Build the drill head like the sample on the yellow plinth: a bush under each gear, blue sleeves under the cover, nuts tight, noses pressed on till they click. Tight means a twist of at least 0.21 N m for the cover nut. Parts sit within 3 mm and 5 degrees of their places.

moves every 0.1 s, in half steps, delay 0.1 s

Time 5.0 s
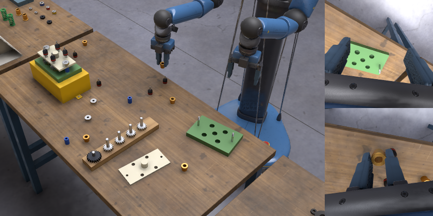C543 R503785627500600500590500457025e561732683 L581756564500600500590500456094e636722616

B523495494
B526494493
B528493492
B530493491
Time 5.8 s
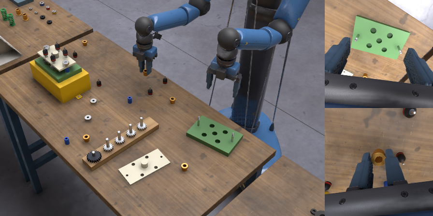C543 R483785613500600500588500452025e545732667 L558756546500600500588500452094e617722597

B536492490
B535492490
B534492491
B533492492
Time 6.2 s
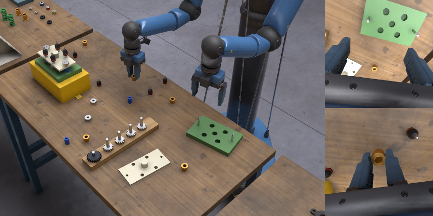C543 R471785605500600500586500450025e534732657 L544756535500600500586500450094e604722585

B531493492
B529493492
B527494493
B524495494
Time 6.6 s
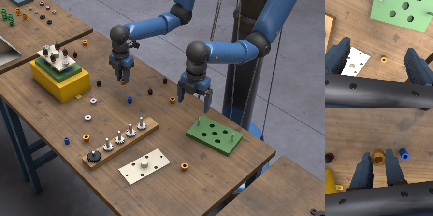C543 R460785598500600500585500448025e524732648 L531756527500600500585500447094e593722574

B520496494
B516496495
B513497497
B509498498
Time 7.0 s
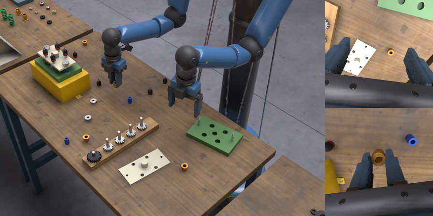C543 R453785593500600500584500446025e516732642 L522756521500600500584500446094e584722567

B505499498
hold
hold
hold
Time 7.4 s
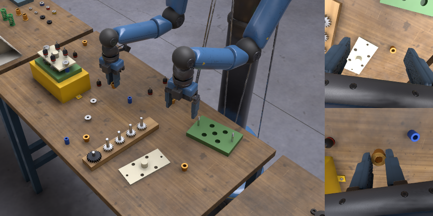C543 R452785593500600500584500446025e515732641 L521756520500600500584500446094e582722566

hold
hold
hold
R500504500 L500504500
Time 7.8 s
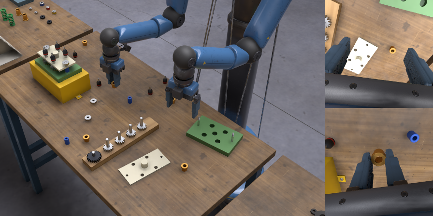C543 R452785593500600500584500446025e516732641 L521756521500600500584500446094e583722566

R500514500e500516500 L500514500e500516500
R502528500e500532500 L502528500e500530500
R502532500e500536500 L502532500e500536500
R500522500e500526500 L500522500e500526500
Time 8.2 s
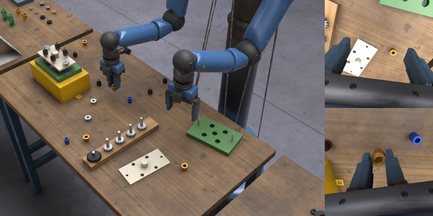C543 R452790593500600500584500446025e516736641 L521760521500600500584500446094e583725566

hold
hold
hold
hold
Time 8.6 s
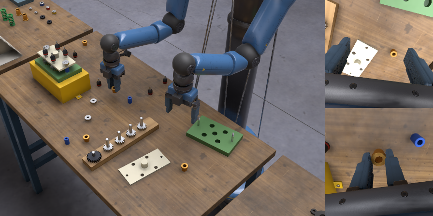C543 R452792593500600500584500446025e515739641 L521762520500600500584500446094e582729566

hold
R518496486 L519506510498500502500
R540492470 L542510523495500506500
R561486456 L566514536495500508500
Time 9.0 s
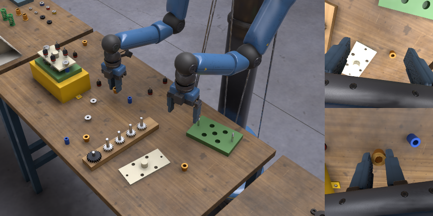C543 R454791591500600500584500446025e516739641 L524763522499600499584500446094e584730567

R578484446 L586518544495500506500
R585486439 L593520549498500504500
R585490439 L591518548498500502500
R585492439 L589520548
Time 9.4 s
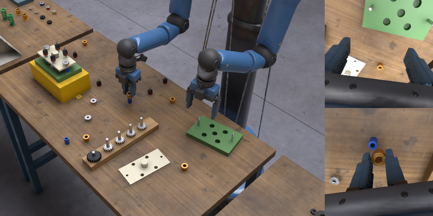C543 R471788579499600500584501446025e520739641 L542767532494600496584502446094e601738579

R583494439 L589522550502500498500
R583494439 L591520550505500494500
R587492441 L593520551505500492500
R587492441 L593520551505500492500
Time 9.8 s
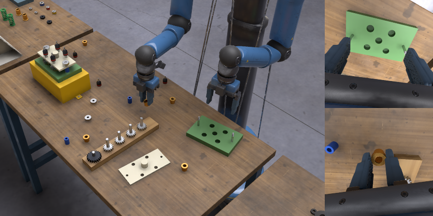C543 R492787564499600500584500446025e522739637 L565772544497600498584501446094e623740596

R587492441 L593520551505500494500
R587492443 L591520548
R587490445 L589520548502500498500
R589490445 L585522546
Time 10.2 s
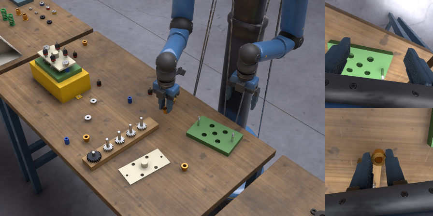C543 R509786553499600500584501446025e524738632 L583776554499600500584500446094e634737609

R590492448 L576524543
R590492450 L555524532
R592492452 L532522518
R594498454 L513514506
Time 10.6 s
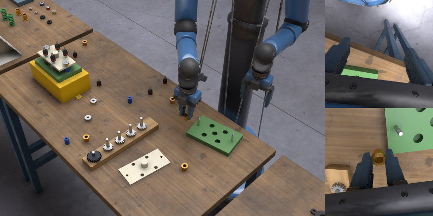C543 R529784541499600500584500446025e528736622 L597781562499600500584501446094e642730626

R593504458
R586514469 L500500500
R577524480
R555528492
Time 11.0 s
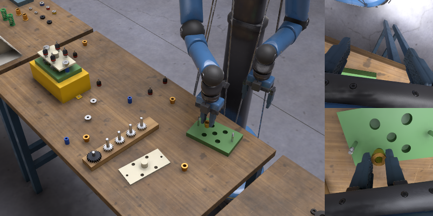C543 R549786533499600500584500446025e534732613 L598782562500600500584500446094e643729629

R530526499
R512514499
R502504500
hold
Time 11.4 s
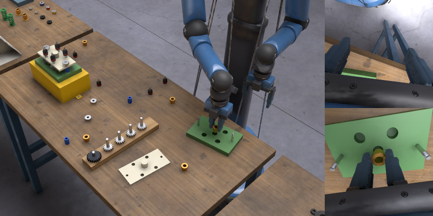C543 R556790533500600500584500446025e537730611 L598782562500600500584500446094e643729629

hold
R500508500
R498518500502500500500
R498518500 L500500500
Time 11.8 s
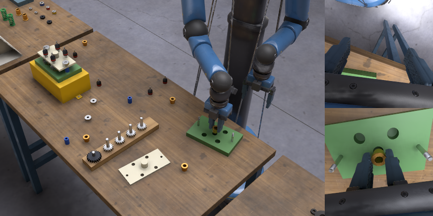C543 R555792533500600500584500446025e537731611 L598782562500600500584500446094e643729629

R498514500
R500508500
hold
hold
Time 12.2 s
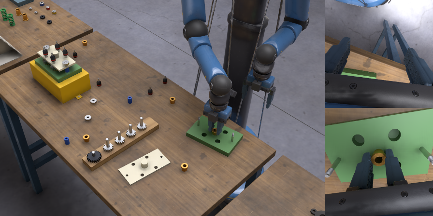C543 R555795533500600500584500446025e537730610 L598782562500600500584500446094e643729629

hold
R500506500
R500514500
R500514500
R500512500500506498500
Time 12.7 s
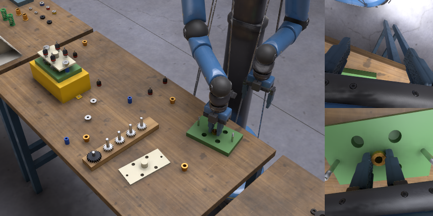C543 R555797533500600501584500446025e537730610 L598782562500600500584500446094e643729629

R500506500500538500500
R500502500500574500500
R500502500500590500500
R500500500500586500500
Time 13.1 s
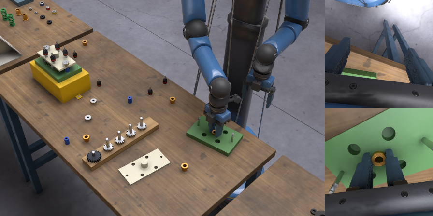C543 R555798533501600501559500419025e537730610 L598782562500600500584500446094e643729629

R500498500500554500500
R500494500
R498494500498504500500
hold
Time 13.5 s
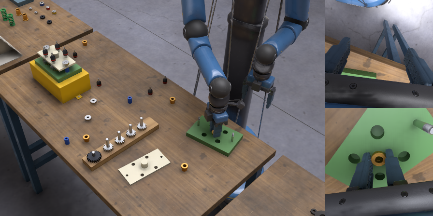C543 R555798533501600500530500405025e537730610 L598782562500600500584500446094e643729629

hold
R500494500500500500510
R500494500500500500508
hold
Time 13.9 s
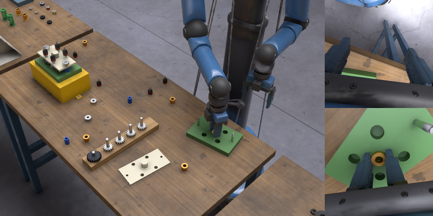C543 R555798533501600500530500405025e537730610 L598782562500600500584500446094e643729629

hold
R500498502500500500507
R497482506
R494466513500496500500
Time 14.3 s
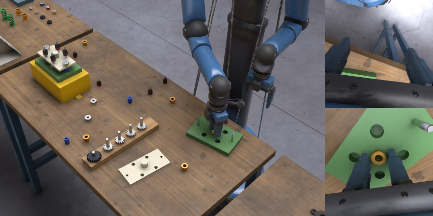C543 R555796533501600500530499405035e537730610 L598782562500600500584500446094e643729629

R489464531500490500500
R480472554502484502500
R468486575500476502500
R458498588500472500500
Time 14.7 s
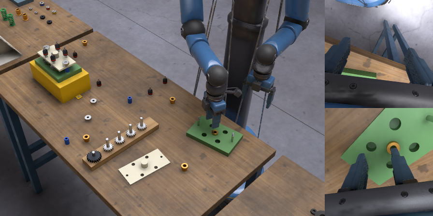C543 R552789541500600500539500408042e535734618 L598782562500600500584500446094e643729629

R452502591502470500500
R446502589502470500500
R439502582500470500500
R433502577500470500500
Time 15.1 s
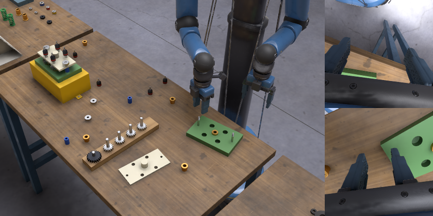C543 R538790563501600500561499421042e529740642 L598782562500600500584500446094e643729629

R430502573502470500500
R426504568502470502500
R425506560500472502500
R430508551500474500500
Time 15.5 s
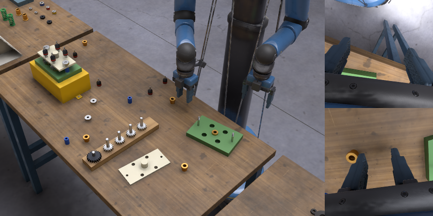C543 R525790577501600500576499435042e528740654 L598782562500600500584500446094e643729629

R448514534502482500500
R468518519502490502500
R485512508500494502500
hold
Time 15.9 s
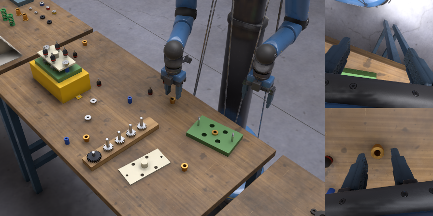C543 R515793584501600500583499444042e530739661 L598782562500600500584500446094e643729629

hold
hold
R500514498
R500526498
R500528500
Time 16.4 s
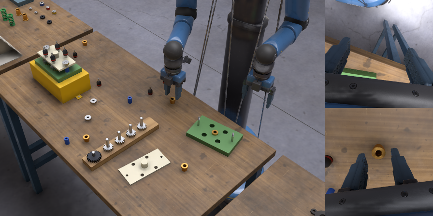C543 R515794584501600500583500445042e530739662 L598782562500600500584500446094e643729629

R500522500
R500512500
R500504500
hold
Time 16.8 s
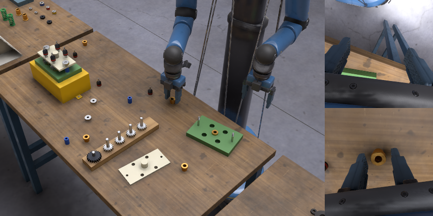C543 R515799583501600500583500445042e530739662 L598782562500600500584500446094e643729629

R500500500500500500460
R500498500500500500460
R500498500500500500460
R500500500500500500466
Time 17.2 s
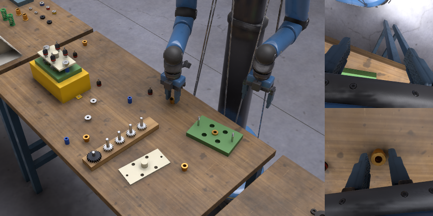C543 R515799583501600500583500445027e530739662 L598782562500600500584500446094e643729629

hold
hold
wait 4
R504480498
R513462495500498502500
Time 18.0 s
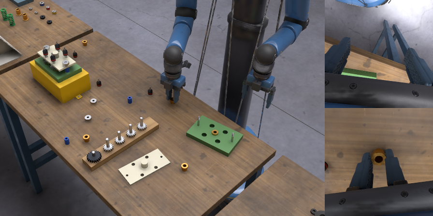C543 R515799583501600500583500445025e530739662 L598782562500600500584500446094e643729629

R532460483500492502500
R555470472500486500500
R573480458500482498500
R583488445500480498500
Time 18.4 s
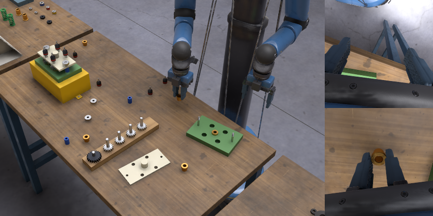C543 R524791579499600500587500451025e528740659 L598782562500600500584500446094e643729629

R581492437502478498500
R578492428500478498500
R571490419500478500500
R562492414500478500500
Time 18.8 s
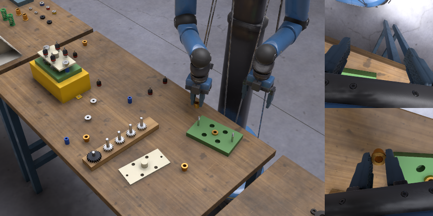C543 R541789564500600501594501466025e528740645 L598782562500600500584500446094e643729629

R552494415498480498500
R543498422498482498500
R529506441498486500500
R514512463500492500500
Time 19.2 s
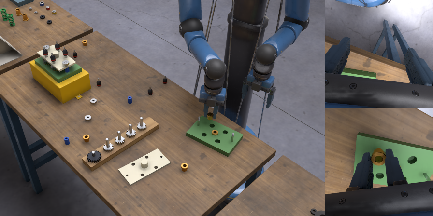C543 R552789545500600501598500481025e534736623 L598782562500600500584500446094e643729629

R506508483500496500500
hold
hold
hold
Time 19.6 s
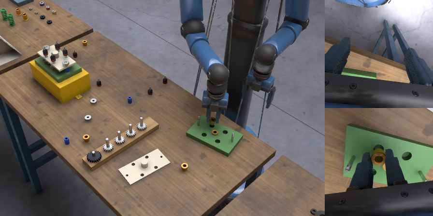C543 R553790543500600501599501483025e535735620 L598782562500600500584500446094e643729629

R500510502
R500520502
R500520500
R500516500
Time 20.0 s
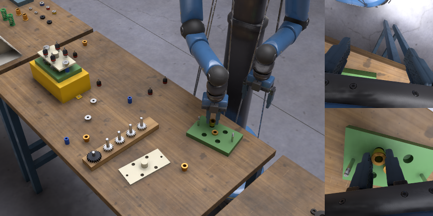C543 R553793543500600501599501483025e535735621 L598782562500600500584500446094e643729629

hold
hold
hold
hold
R498506500
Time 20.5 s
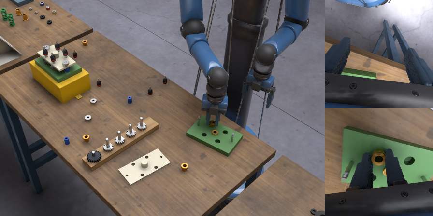C543 R553795543500600500599500483025e535735621 L598782562500600500584500446094e643729629

R498514500
R500516500
R500512500500494500500
R500506500500462500500
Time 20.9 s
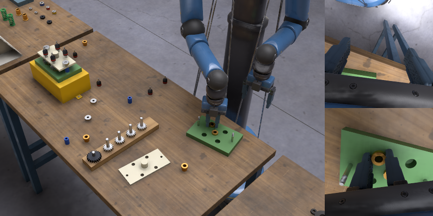C543 R553798543500600501599500484025e535735621 L598782562500600500584500446094e643729629

R500504502498426500500
R500502502500410500500
R500502502500414500500
R500500500500446500500
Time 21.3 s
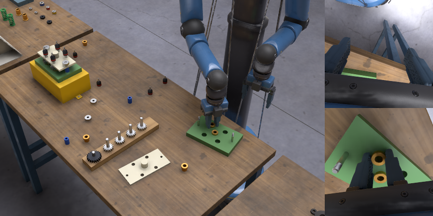C543 R553798543500600500593500536025e535735621 L598782562500600500584500446094e643729629

R500496500
R500496500
hold
hold
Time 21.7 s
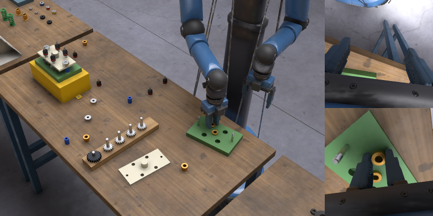C543 R553797543500600500586500550025e535735621 L598782562500600500584500446094e643729629

R500502500
R500504500500494500500
R500504500500466500500
R500502500500436500500
R500502502500422500500
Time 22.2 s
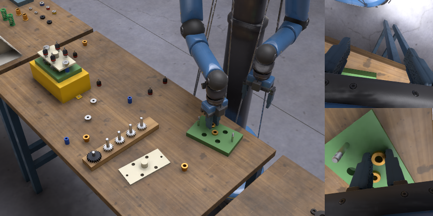C543 R553798543500600500580500560025e535735621 L598782562500600500584500446094e643729629

R500502502500424500500
R500498502500452500500
R500496500
hold
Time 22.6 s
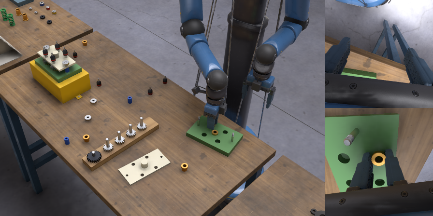C543 R553798543500600500543500590024e535735621 L598782562500600500584500446094e643729629

hold
R500496500500500500510
R500496500500500500509
hold
hold
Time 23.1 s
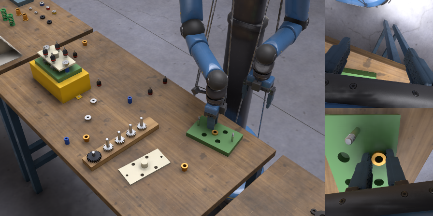C543 R553797543500600500542500591033e535735621 L598782562500600500584500446094e643729629

hold
hold
R498486502
R496462504
R489442511500504500509
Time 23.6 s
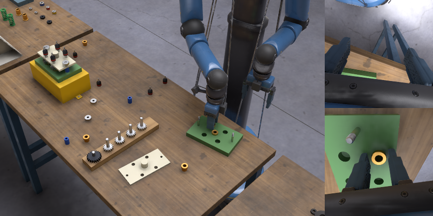C543 R553796543500600500542500591033e535735621 L598782562500600500584500446094e643729629

R476432519500508500500
R458442534500512500500
R440466548500516500500
R427488560502522500500
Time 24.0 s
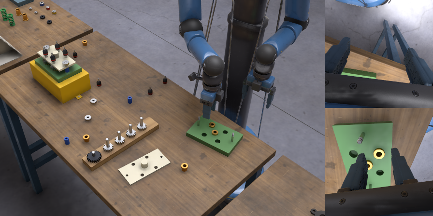C543 R548783548500600500547500588042e533736625 L598782562500600500584500446094e643729629

R420500568502524500500
R416504569500524502500
R416506571500526502500
R418506571502526500500
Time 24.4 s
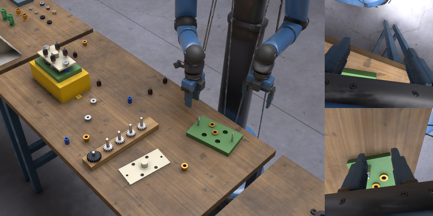C543 R531782562500600500561500579042e528739640 L598782562500600500584500446094e643729629

R418506571502524500500
R418506571500524502500
R417506573500526502500
R419506574502526502500
